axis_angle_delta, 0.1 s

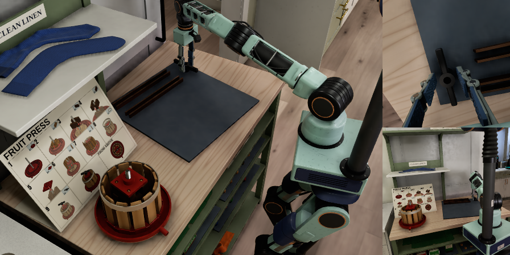R 614 -386 44, -1 0 -100, 37 93 -1, 48. Base. Camera 155 1094 1108, 21 -70 -68, -96 -28 0

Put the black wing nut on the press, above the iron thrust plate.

position: 0.4 -0.1 -0.4; rotation: 0.24 -0.82 -0.53 0.5
base: 0.0 0.0 0.0
